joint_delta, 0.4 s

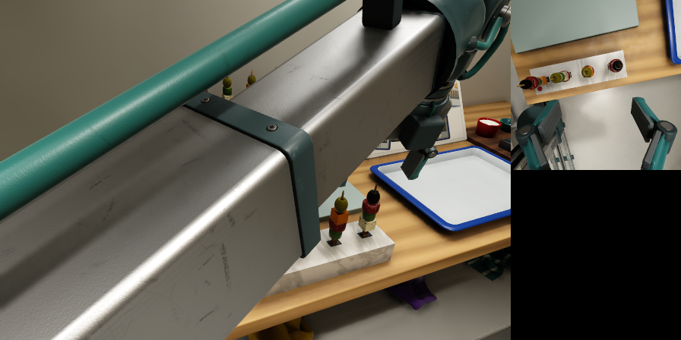R joints 67 106 134 134 13 -97 -54, 384 -655 192, 27 -5 -96, -18 -98 0, 90. Torso joints 579. Base. Camera 70 -347 442, 79 -34 -52, -38 -92 3

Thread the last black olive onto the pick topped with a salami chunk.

R463508511511371403511506 B500500500
